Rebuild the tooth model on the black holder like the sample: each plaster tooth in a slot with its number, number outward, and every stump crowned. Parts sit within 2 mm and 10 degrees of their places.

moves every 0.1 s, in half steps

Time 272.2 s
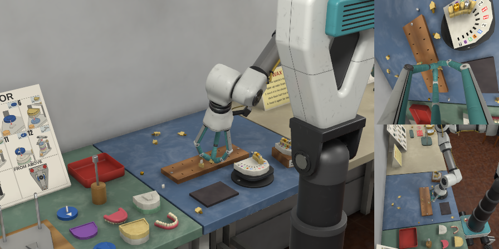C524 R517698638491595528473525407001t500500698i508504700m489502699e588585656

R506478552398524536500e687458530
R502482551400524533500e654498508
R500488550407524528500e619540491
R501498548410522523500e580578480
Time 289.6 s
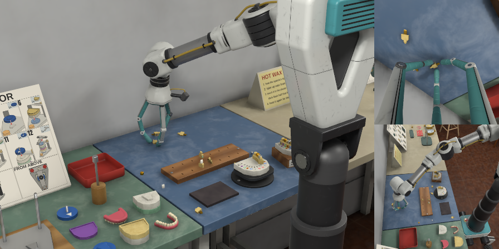C524 R473708686491599508438500421021t500483700i515509699m486508700e550599633

Rt500505500i496498500m505497499
Rt500505500i496498500m505497499
Rt500505500i496498500m505497500
Rt500505500i496498500m499500500
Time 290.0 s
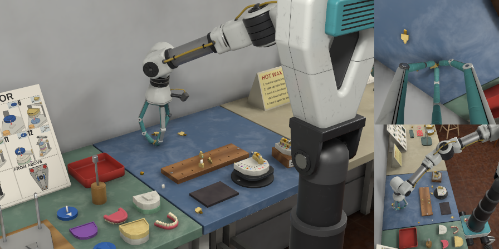C524 R473708686491599508438500421012t500488700i511507699m490506700e550599633

Rt500503499i497498499m503498498
Ri498498499m504497498
Ri499499499
Rm503497499
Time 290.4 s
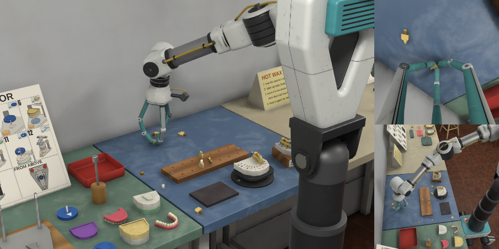C524 R473708686491599508438500421011t500489699i510506699m490507699e550599633

hold
hold
R504498495500512500500i500501500m503496498
R504498495499526502500
R505498494498542503500
